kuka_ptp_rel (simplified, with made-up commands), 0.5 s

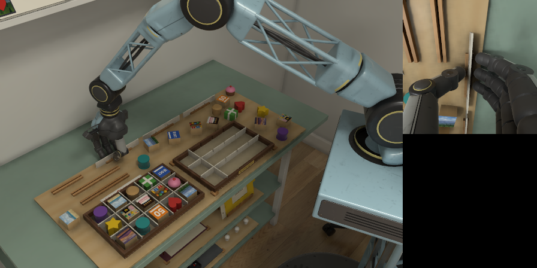R joints -11 58 -9 83 10 34 19, 851 51 38, 9 -4 -99, 93 -35 10, 15, tips 0 -20 175, 30 18 178, 0 18 178, -30 17 178. Torso joints 558. Base. Camera 170 917 987, 30 -72 -63, -92 -40 2

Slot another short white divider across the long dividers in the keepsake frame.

GRIP(2.9)
SET_thumb({thumb_x 0.0, thumb_y 6.7, thumb_z 0.8})
SET_index({index_x 0.0, index_y -5.5, index_z 0.1})
SET_middle({middle_x 0.0, middle_y -7.5, middle_z 0.0})
SET_ring({ring_x 0.0, ring_y -6.0, ring_z 0.1})
